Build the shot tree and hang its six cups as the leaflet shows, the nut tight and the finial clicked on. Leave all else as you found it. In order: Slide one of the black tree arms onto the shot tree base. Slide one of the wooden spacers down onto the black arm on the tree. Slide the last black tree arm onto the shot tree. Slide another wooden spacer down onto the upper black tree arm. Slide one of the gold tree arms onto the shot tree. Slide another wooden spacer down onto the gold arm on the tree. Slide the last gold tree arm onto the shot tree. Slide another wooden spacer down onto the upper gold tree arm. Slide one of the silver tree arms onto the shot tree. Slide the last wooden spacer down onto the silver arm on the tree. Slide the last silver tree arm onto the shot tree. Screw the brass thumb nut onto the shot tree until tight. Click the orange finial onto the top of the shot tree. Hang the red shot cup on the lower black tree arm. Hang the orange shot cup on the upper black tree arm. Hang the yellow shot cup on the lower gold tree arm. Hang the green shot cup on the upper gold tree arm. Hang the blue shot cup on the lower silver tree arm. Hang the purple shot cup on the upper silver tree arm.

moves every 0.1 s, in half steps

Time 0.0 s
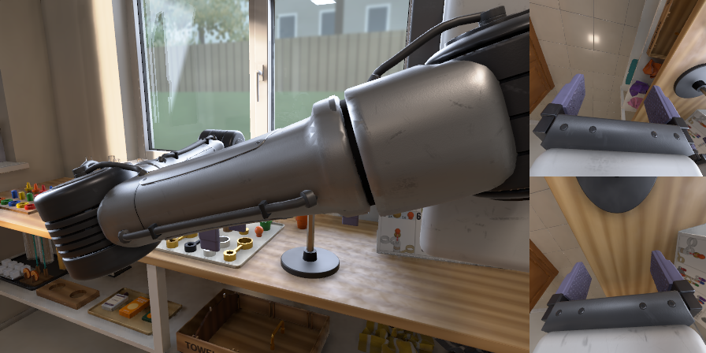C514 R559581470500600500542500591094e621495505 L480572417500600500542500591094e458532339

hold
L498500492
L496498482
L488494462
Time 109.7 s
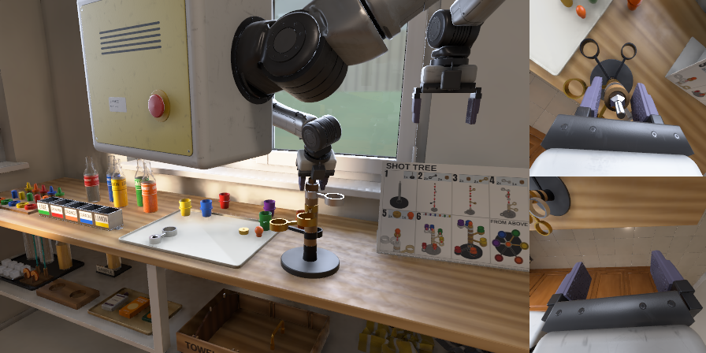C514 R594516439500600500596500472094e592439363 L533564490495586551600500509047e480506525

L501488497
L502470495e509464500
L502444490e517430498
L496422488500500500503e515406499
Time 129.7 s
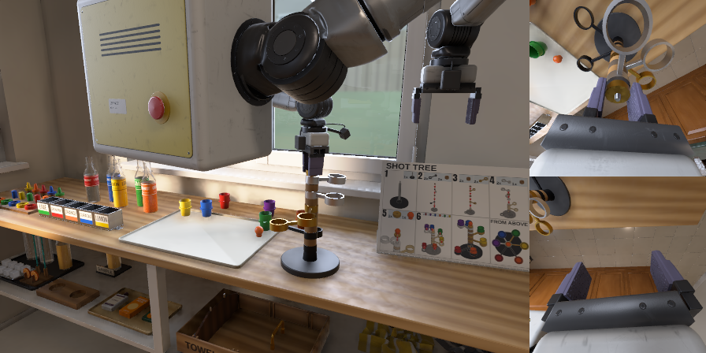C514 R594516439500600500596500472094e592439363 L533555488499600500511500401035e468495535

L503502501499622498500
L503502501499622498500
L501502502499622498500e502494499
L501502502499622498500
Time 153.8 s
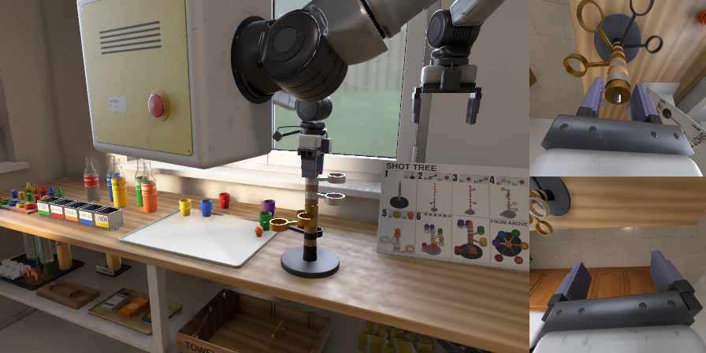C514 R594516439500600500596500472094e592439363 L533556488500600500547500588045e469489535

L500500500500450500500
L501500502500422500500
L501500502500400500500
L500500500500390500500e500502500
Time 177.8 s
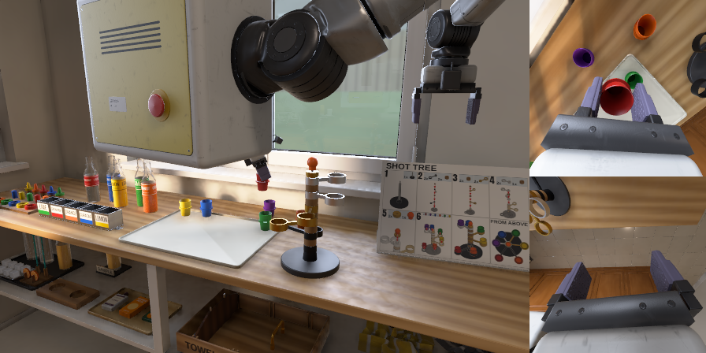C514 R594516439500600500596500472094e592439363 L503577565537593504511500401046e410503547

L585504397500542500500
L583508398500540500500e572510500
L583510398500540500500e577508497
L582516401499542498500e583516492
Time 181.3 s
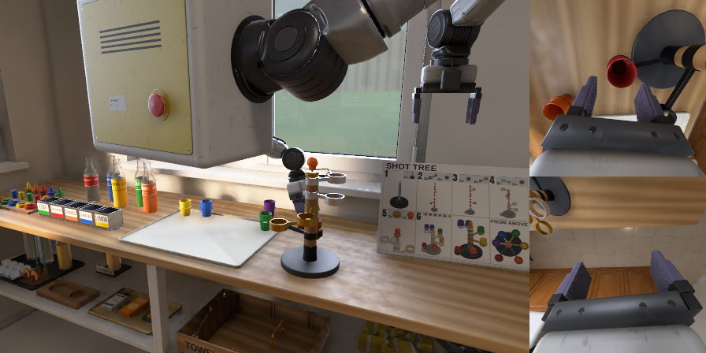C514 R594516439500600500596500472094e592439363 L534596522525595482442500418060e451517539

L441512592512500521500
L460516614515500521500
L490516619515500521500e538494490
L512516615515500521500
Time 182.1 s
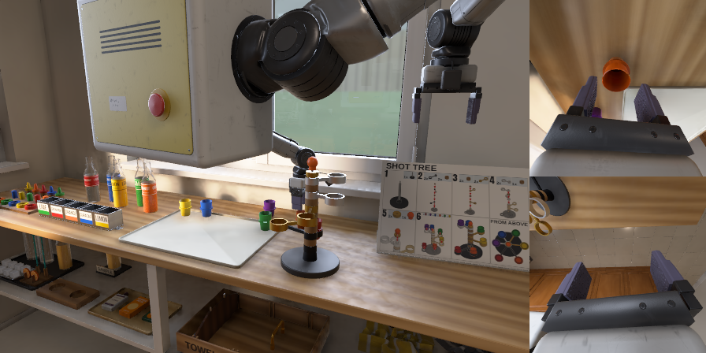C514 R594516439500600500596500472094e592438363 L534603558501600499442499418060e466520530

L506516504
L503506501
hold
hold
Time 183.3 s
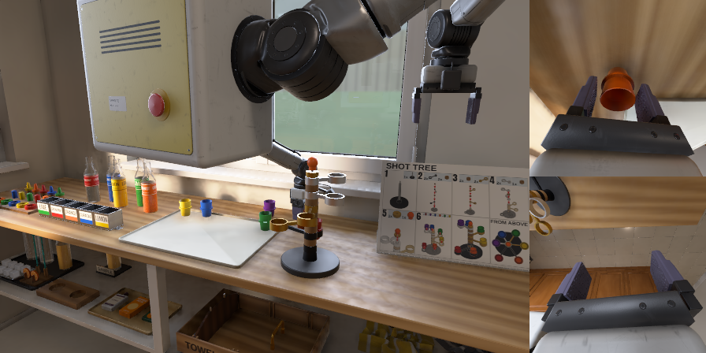C514 R594516439500600500596500472094e592438363 L535613559500600500443500418060e473528521

hold
hold
hold
hold
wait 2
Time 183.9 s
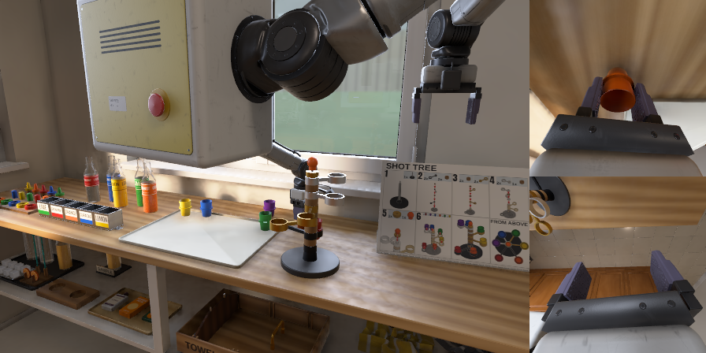C514 R594516439500600500596500472094e592438363 L535613559500600500443500418046e473528521

L501488502
L500474500
L496450493e462452550
L490430480
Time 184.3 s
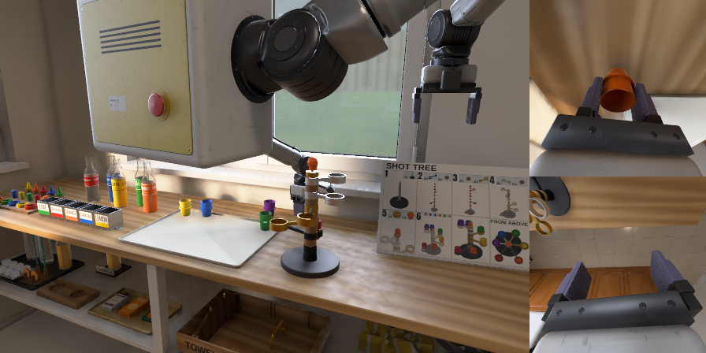C514 R594516439500600500596500472094e592439363 L535607558500600500443500418046e470523526

L482410464
L477402449
L468410431e439424548
L462424414e447430537
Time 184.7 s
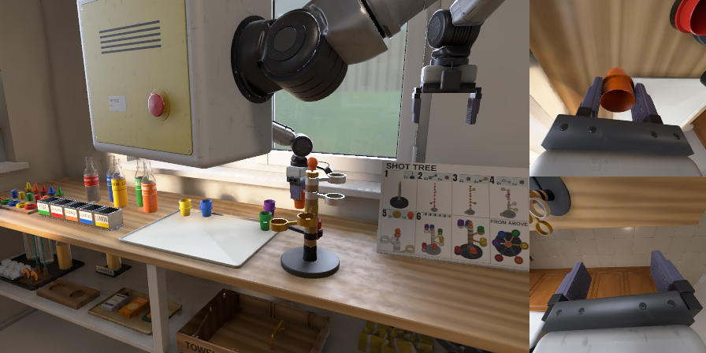C514 R594516439500600500596500472094e592438363 L530588548500600501443501418046e456507539

L455452400
L452476390
L450492386
L452498390e485494505
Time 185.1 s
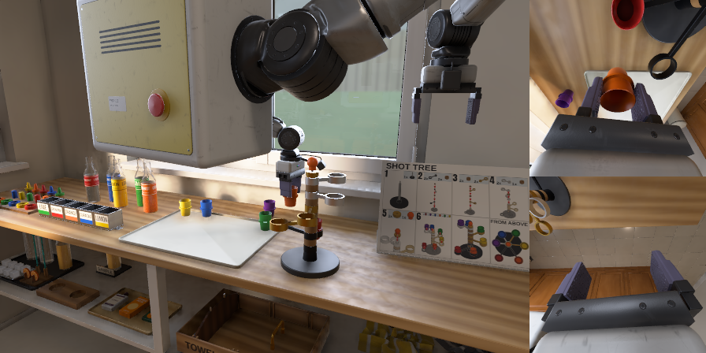C514 R594516439500600500596500472094e592439363 L521582529500600501443500418046e448500543

L456504403e496496502
L465508421e502502499
L479514448e501516497
L490516471e503516496
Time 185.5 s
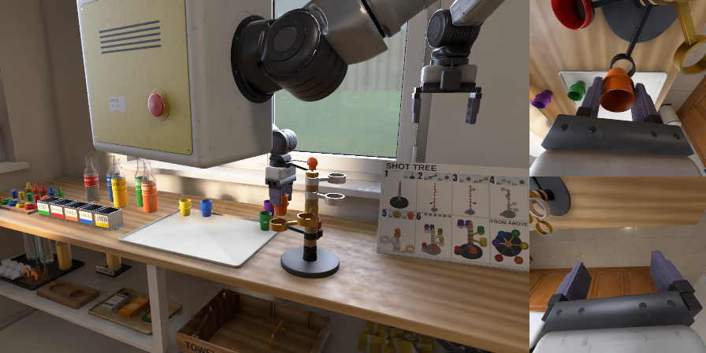C514 R594516439500600500596500472094e592438363 L512582510500600500443500418046e447500544

L496512488
hold
hold
hold
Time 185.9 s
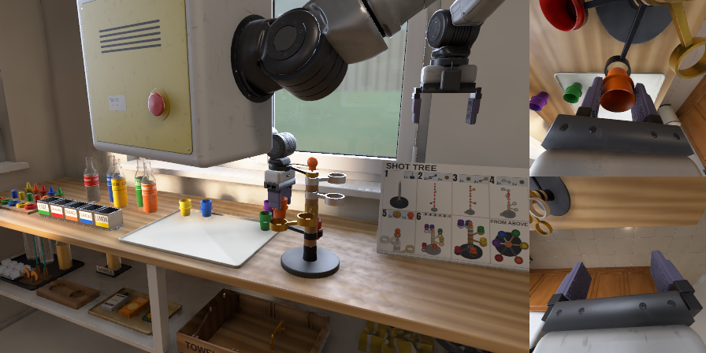C514 R594516439500600500596500472094e592438363 L512585508500600500443500418046e448502543

L498512501
L498524501
L498536501
L500542500
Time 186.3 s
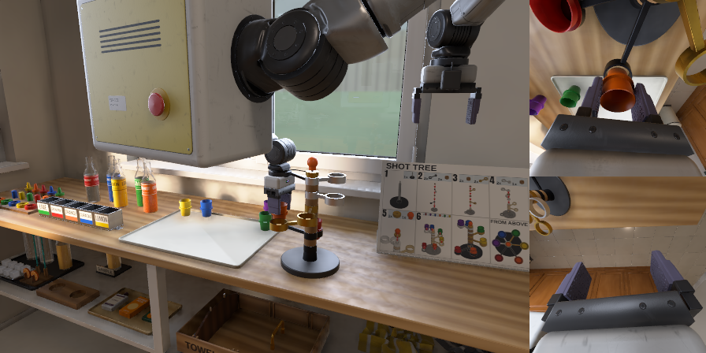C514 R594516439500600500596500472094e592438363 L511589508500600500443500418046e448505543

L500536500
L500524500500500500514
L500512500
L500506500
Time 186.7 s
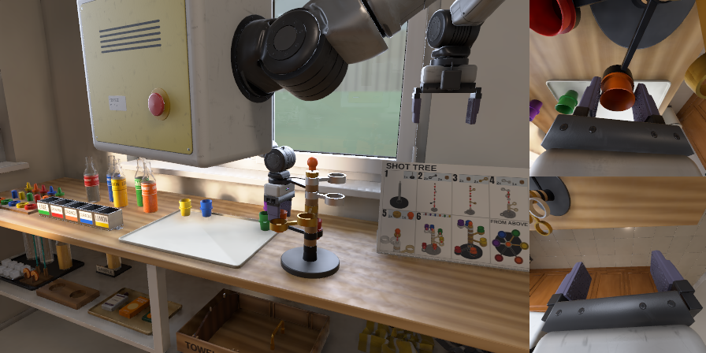C514 R594516439500600500596500472094e592438363 L511595508500600500443500418054e449509542

hold
hold
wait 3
L500486500
L499472503
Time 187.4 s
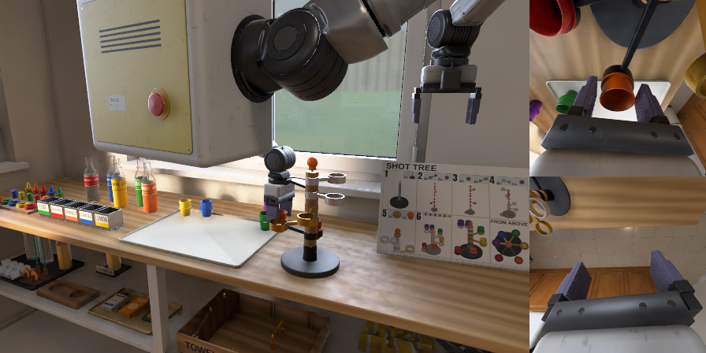C514 R594516439500600500596500472094e592438363 L511594508500600500443500418060e448508542

L490456512500502500500
L473450522500504500500e470456517
L447458546500506500500
L423474570500508500500
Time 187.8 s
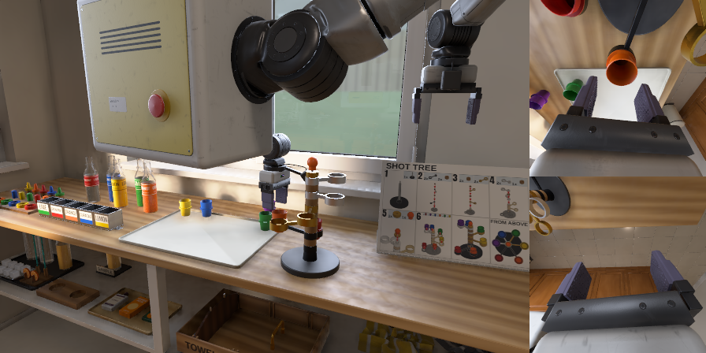C514 R594516439500600500596500472094e592439363 L506585513500600500440500420060e441500545

L409490581500508500500
L404502586500510500500
L402510587500510500500e394482503
L402514587500510500500e403482497
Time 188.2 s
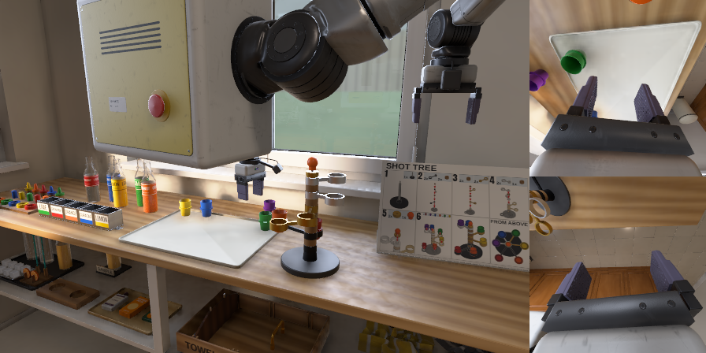C514 R594516439500600500596500472094e592439363 L486584531500600500435500424060e418496548

L402518587500510500500
L404520586501510502500
L404522586501510502500
L405522588500512500500e422516478
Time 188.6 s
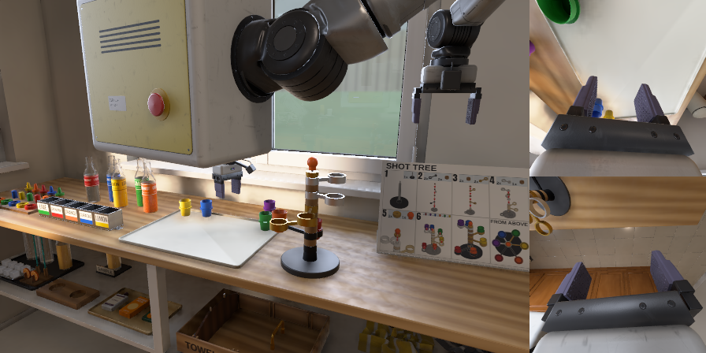C514 R594516439500600500596500472094e592438363 L466588550500600500429500429060e399495546

L403524588500512500500
L404526586500510500500
L406526585502510499500
L404526586500510500500
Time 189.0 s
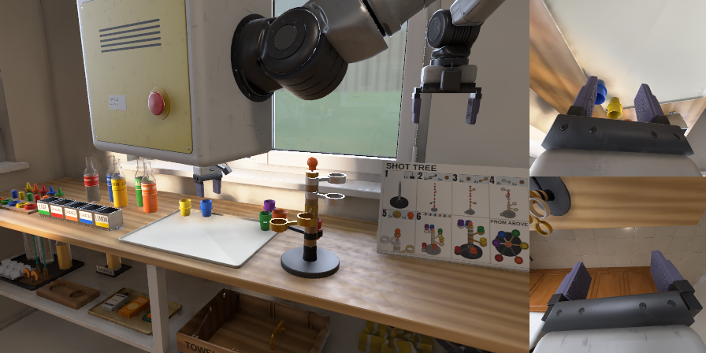C514 R594516439500600500596500472094e592438364 L445594569500600500424500435060e386498541

L402526587500510500500e477510489
L408528584502510499500e491512496
L419526574503510501500
L432526561501508502500
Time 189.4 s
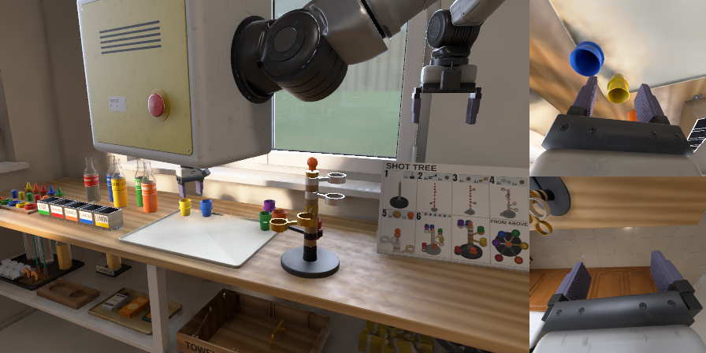C514 R594516439500600500596500472094e592439363 L428599584500600500420500440060e383501540

L457524539500506500500
L478520522
L493512508
L499504503
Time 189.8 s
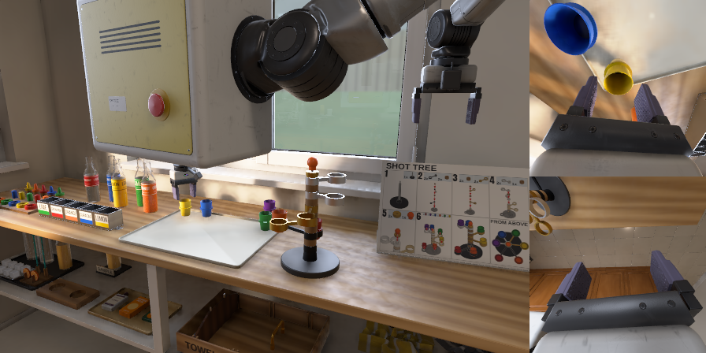C514 R594516439500600500596500472094e592438363 L419603592500600500418500443060e385505540

hold
hold
L501506497
L501514497501500502500
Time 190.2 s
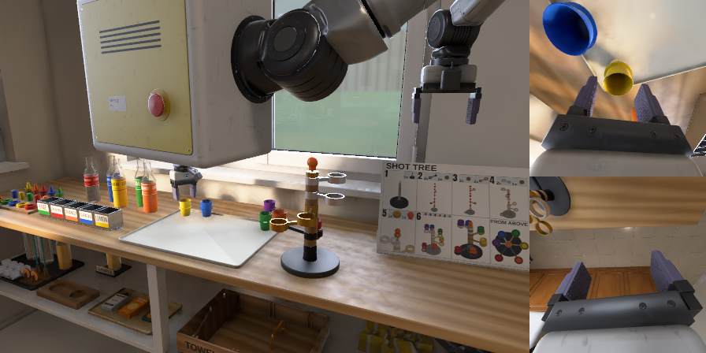C514 R594516439500600500596500472094e592438363 L419604592500600500418500443060e385505540

L501526497
L501534497
L499530498
L500520500500500500484
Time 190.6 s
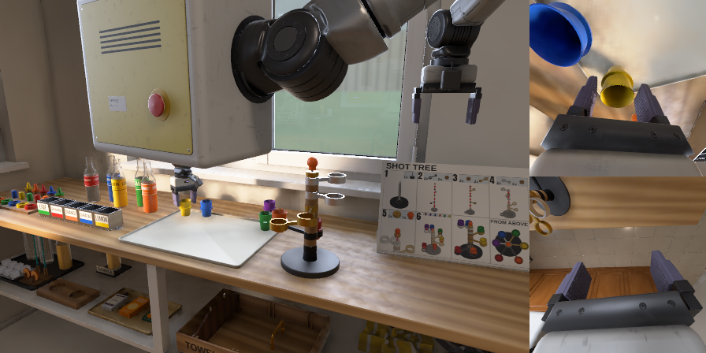C514 R594516439500600500596500472094e592438363 L419610592499600500418500443060e388509540

L500512500
L500506500
hold
hold
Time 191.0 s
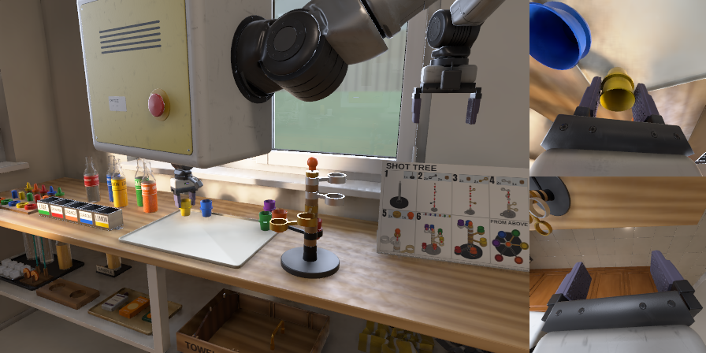C514 R594516439500600500596500472094e592438363 L419612592500600500418500443049e388510540

L500500500
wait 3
L500488500
L500472500
L504448496e478460500
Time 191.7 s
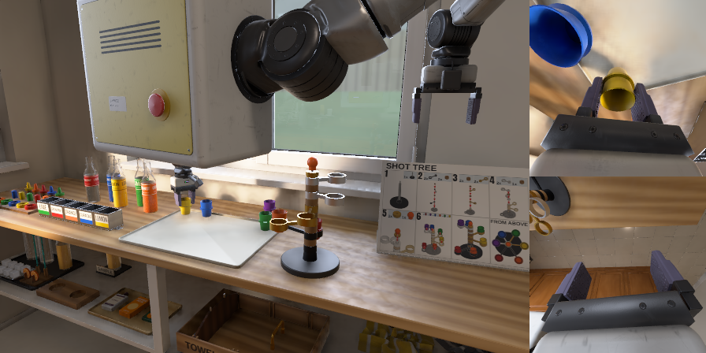C514 R594516439500600500596500472094e592439363 L420610591499600500418500443046e387508540

L513428485
L534422461
L553430436
L568446417
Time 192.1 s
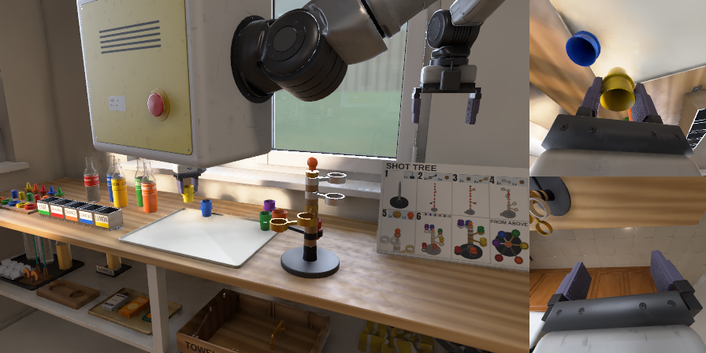C514 R594516439500600500596500472094e592438363 L426594584499600501418500443046e379498538

L575462409e493476499
L580472404e507484505
L580478404e521490512
L581480402
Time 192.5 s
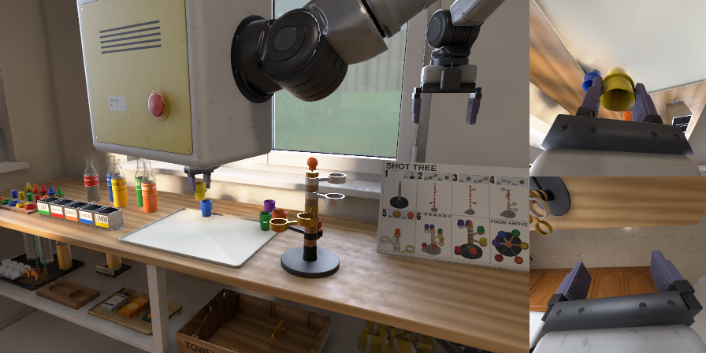C514 R594516439500600500596500472094e592439363 L440587566499600501418500443046e380494539

L579482403
L582482404
L582484404
L580484404e570504523
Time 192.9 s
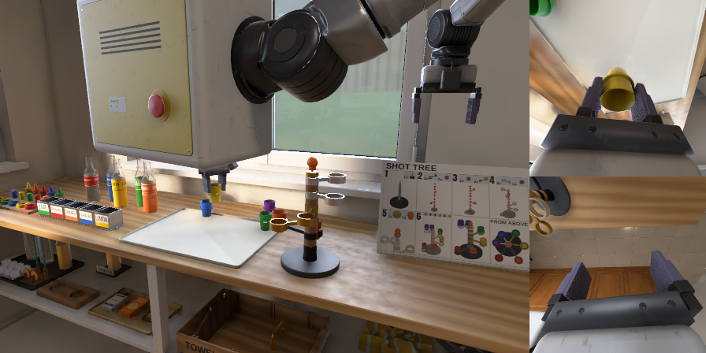C514 R594516439500600500596500472094e592439363 L459583543499600501418500443046e389495543

L579484403e583504523
L579484403
L579486403
L581484402
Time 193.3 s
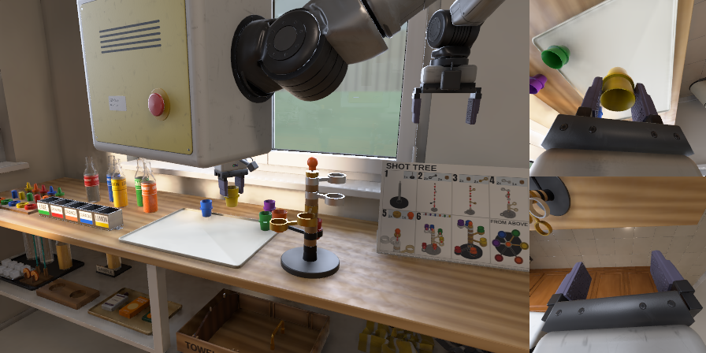C514 R594516439500600500596500472094e592438364 L475580522499600501418500443046e407497547

L580484404
L580482404e618512499
L580482404
L580482404
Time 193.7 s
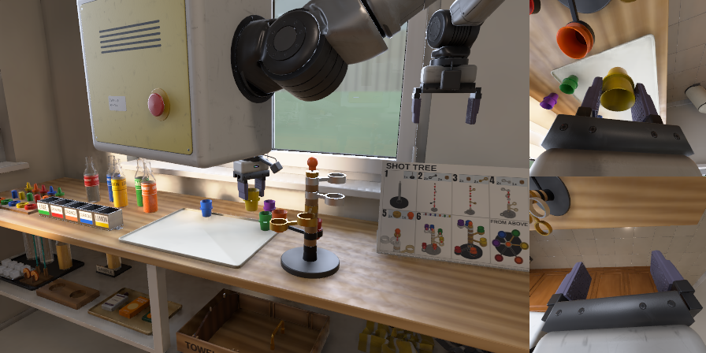C514 R594516439500600500596500472094e592438364 L492576502500600501418500443046e432500547

L576482406
L569488414
L557494431
L536502455
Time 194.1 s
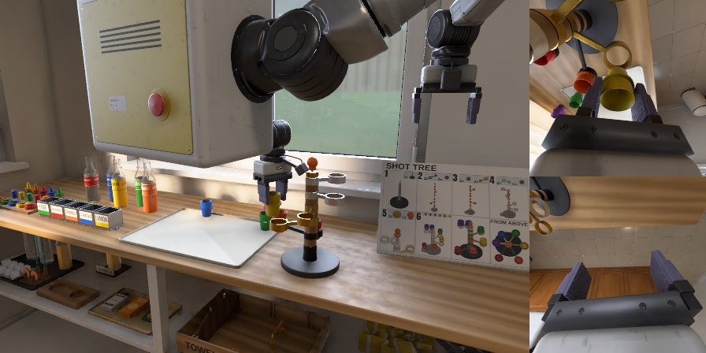C514 R594516439500600500596500472094e592438364 L506573485499600500418500443046e454504541

L520508477e533504486
L507508492500502500500
L504504498
L500500500
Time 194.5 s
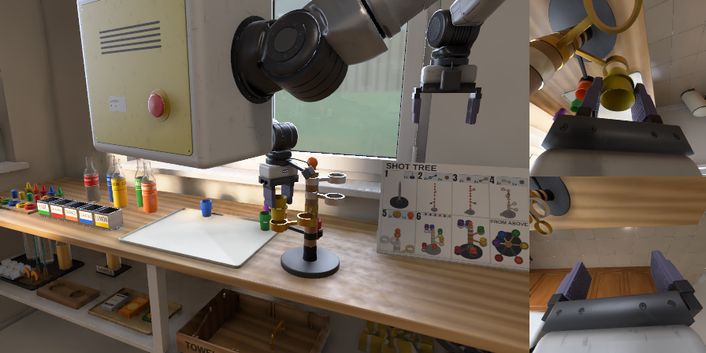C514 R594516439500600500596500472094e592439363 L510575480499600500418500443046e458504539

hold
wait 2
L501510502
L502522504500498500500
L502534504
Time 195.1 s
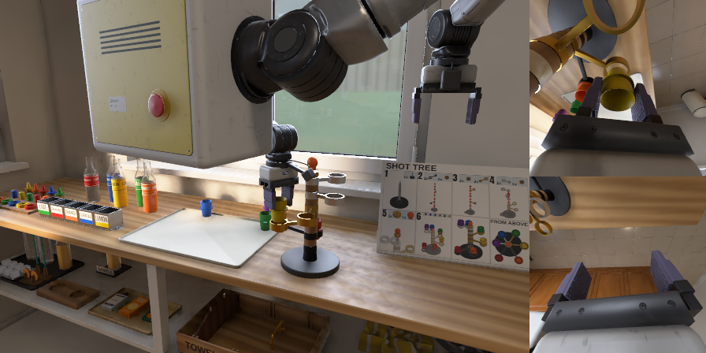C514 R594516439500600500596500472094e592439363 L510577481499600500418500443046e458506539

L501540502
L501534502
L500524500500500500514
L500512500
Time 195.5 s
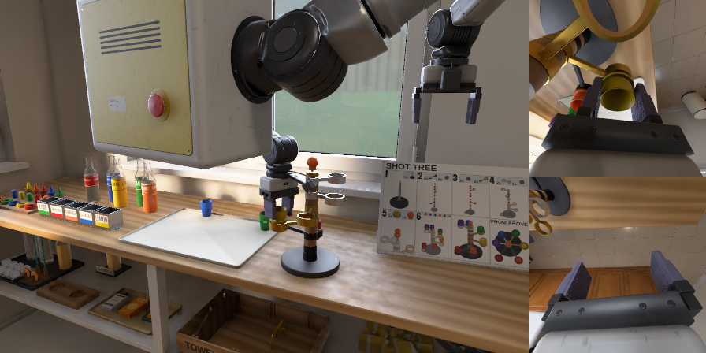C514 R594516439500600500596500472094e592439363 L510584481499600500418500443046e458510538

L500506500
hold
hold
hold
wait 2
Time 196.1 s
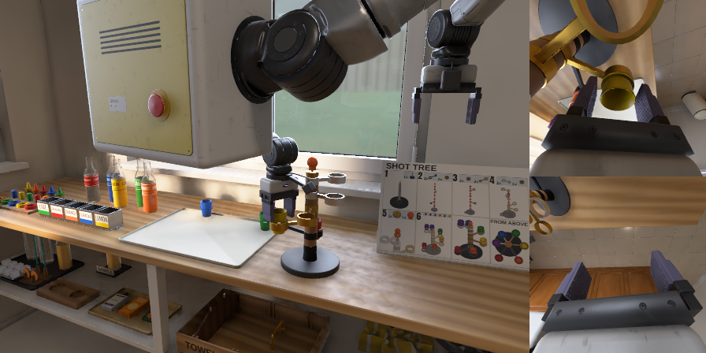C514 R594516439500600500596500472094e592439363 L510585481499600500418500442060e458511538

L500486500
L496474504
L484464521
L468462543
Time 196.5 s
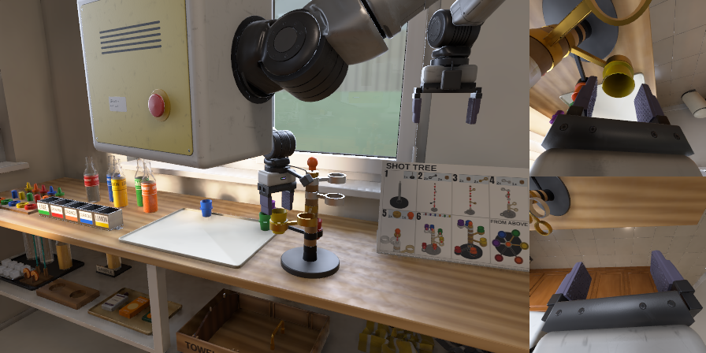C514 R594516439500600500596500472094e592439363 L508579484499600501418500442060e456508539

L448474571
L437490594
L444500611e395468528
L460500621e405464520
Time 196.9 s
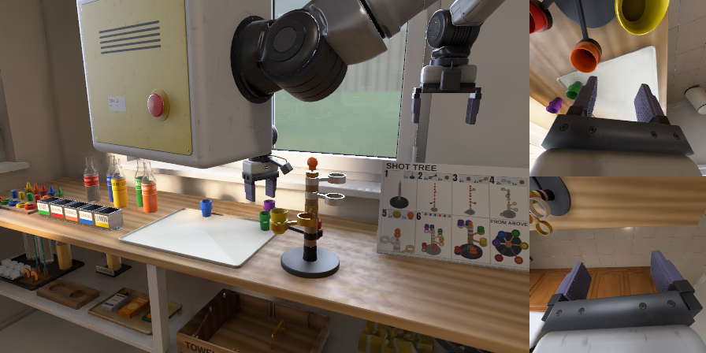C514 R594516439500600500596500472094e592439363 L496577505499600500418500442060e436501546

L474502627
L483510627500500500500
L494526626
L503544619
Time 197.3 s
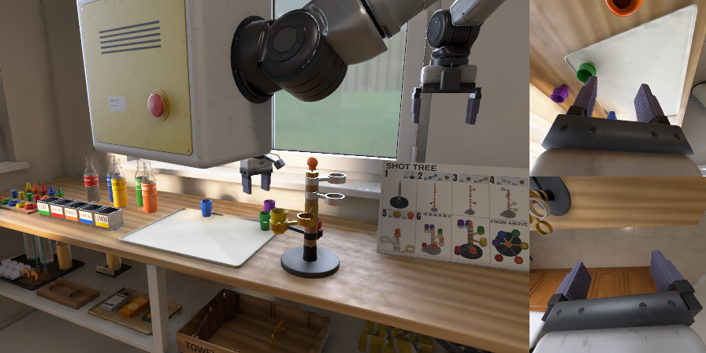C514 R594516439500600500596500472094e592439363 L493580532499600500418499442060e423498548

L517566606
L528582591e538542492
L529584572e548546489
L525576555e543546488
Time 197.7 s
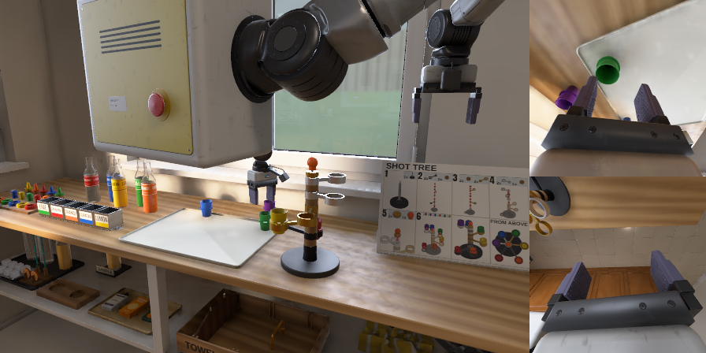C514 R594516439500600500596500472094e592438363 L498596550499600500418499442060e428506546

L515560530e532538488
L511538513
L506518504
hold
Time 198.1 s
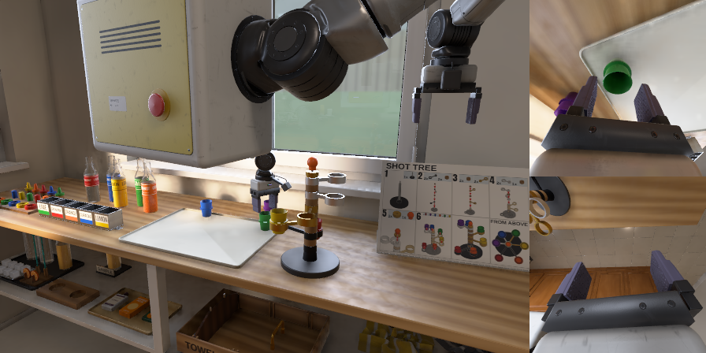C514 R594516439500600500596500472094e592438363 L500603553499600500418500442060e433512545

hold
hold
L502508499
L502516499499500498500
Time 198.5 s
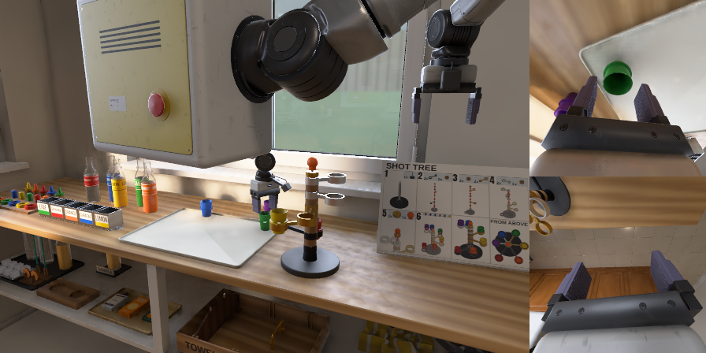C514 R594516439500600500596500472094e592438363 L500604553500600500418500442060e433512544

L501528497
L502534499
L502532499
L502520499500500500484
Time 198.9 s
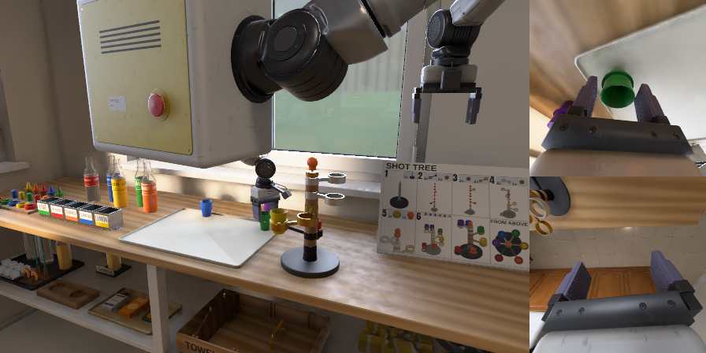C514 R594516439500600500596500472094e592438363 L500610553500600500418500442060e435516543

L500512500
hold
L500504500
hold
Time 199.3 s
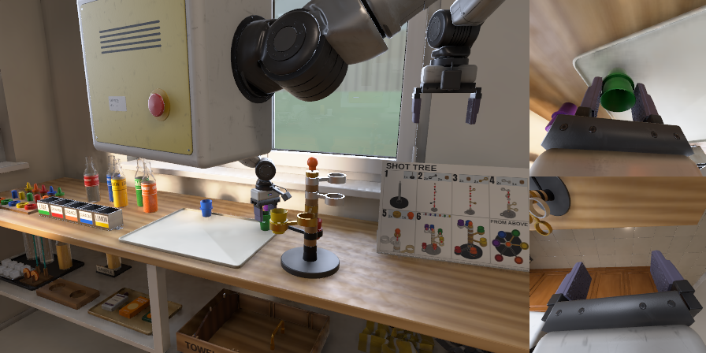C514 R594516439500600500596500472094e592438363 L500612553500600500418500442046e435518542

hold
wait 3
L499488498
L500474496
L499452480
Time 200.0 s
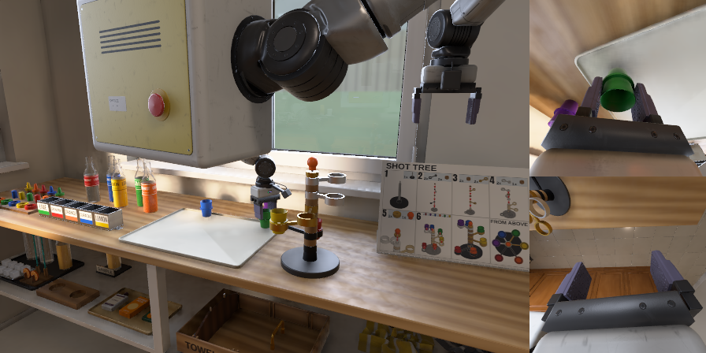C514 R594516439500600500596500472094e592438363 L500608552500600500418500442046e434516543

L497436459500502500500e481454516
L497422436500504500500
L496416419500506500500
L497416408500506500500
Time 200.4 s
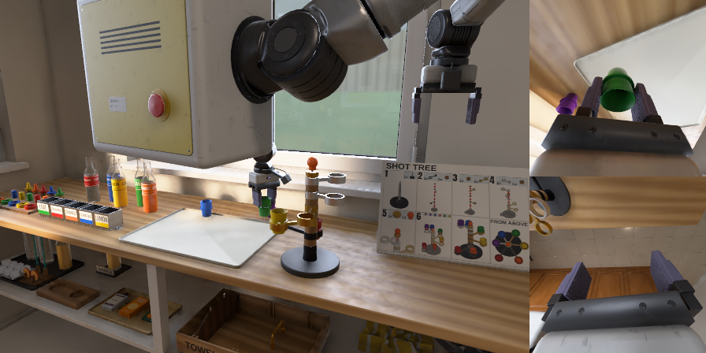C514 R594516439500600500596500472094e592439363 L499592538501600500416501445046e430506546

L498418403498506501500
L503422398498506501500
L505426397498506501500e523462502
L509432393498506501500
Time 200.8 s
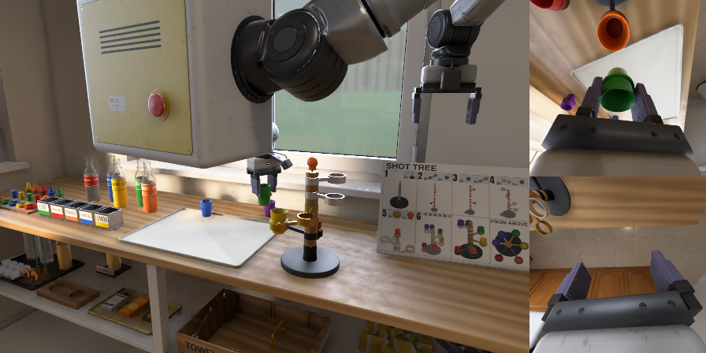C514 R594516439500600500596500472094e592439363 L500575516500600500414500449046e430498547

L515438392500506500500
L523446388500506500500
L528452386498506501500
L540460388498506501500
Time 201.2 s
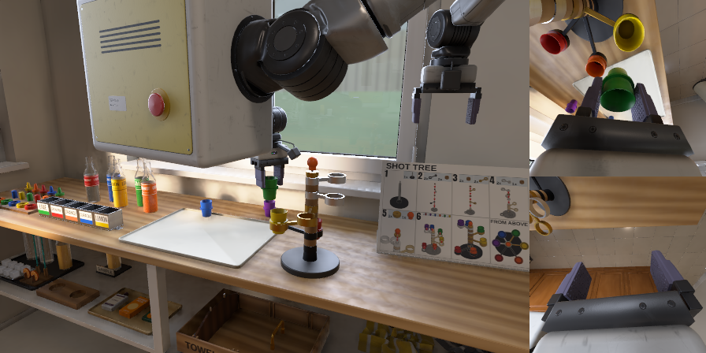C514 R594516439500600500596500472094e592438364 L505564493500600500412500452046e444494545

L551470392e609496463
L567482397500506500500e617496453
L577492408500506500500
L578504423500506500500
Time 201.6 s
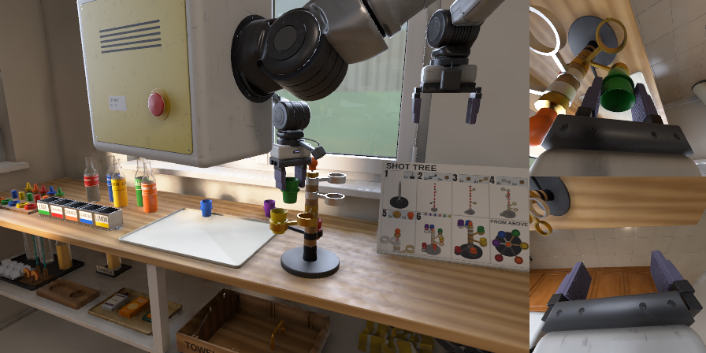C514 R594516439500600500596500472094e592438364 L519561472500600500410500456046e468494536

L566512440
L544516462
L522516482497502499500
L509512496
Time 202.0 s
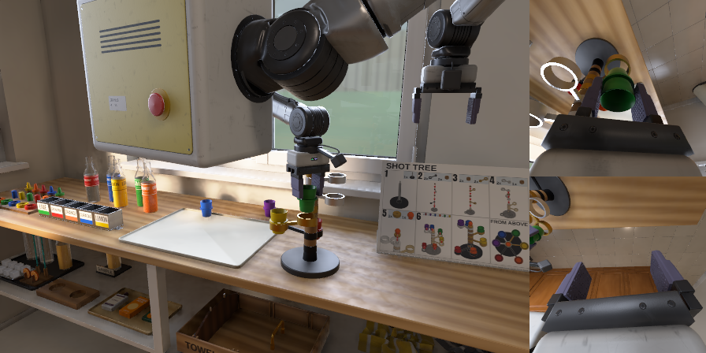C514 R594516439500600500596500472094e592438364 L527564465500600499409500458046e479497528

hold
hold
hold
L500510500
L499522498
